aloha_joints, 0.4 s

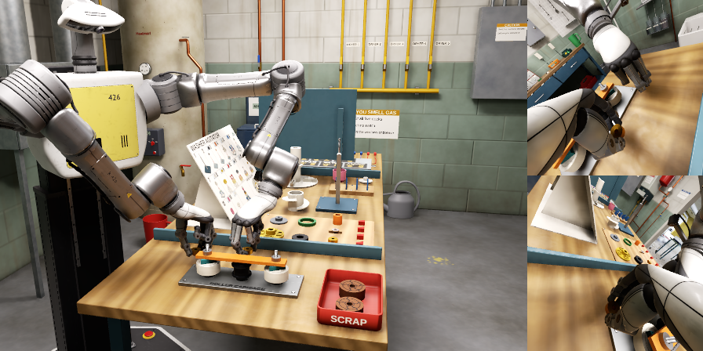R joints 98 30 -126 118 2 -18 93, 433 82 822, 0 0 -100, 14 99 0, 19, tips 16 32 134, 26 67 136, 7 69 135, -11 46 60. L joints 83 64 -103 116 113 -28 -44, 540 171 829, 0 0 -100, 1 100 0, 20, tips 16 -34 134, 25 -70 135, 7 -69 135, -11 -47 60. Torso joints 689. Base. Camera 1366 -557 1324, -70 67 -26, 69 72 -1
[1.449, 1.121, -1.799, 2.017, 1.976, -0.488, -0.774, 0.19, 0.016, -0.034, 0.134, 0.025, -0.070, 0.135, 0.007, -0.069, 0.135, -0.011, -0.047, 0.060, 1.703, 0.525, -2.206, 2.059, 0.033, -0.319, 1.626, 0.19, 0.016, 0.032, 0.134, 0.026, 0.067, 0.136, 0.007, 0.069, 0.135, -0.011, 0.046, 0.060, 0.689, 0.000, 0.000, 0.000]

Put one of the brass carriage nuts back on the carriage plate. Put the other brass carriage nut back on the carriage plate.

[1.645, 1.090, -2.046, 2.039, 1.687, -0.242, -0.207, 0.05, 0.016, -0.045, 0.130, 0.025, -0.064, 0.133, 0.007, -0.063, 0.133, -0.011, -0.046, 0.060, 1.788, 0.560, -2.221, 1.979, 0.030, -0.053, 1.528, 0.04, 0.016, 0.047, 0.130, 0.025, 0.061, 0.134, 0.006, 0.062, 0.132, -0.011, 0.045, 0.061, 0.692, 0.000, 0.000, 0.000]
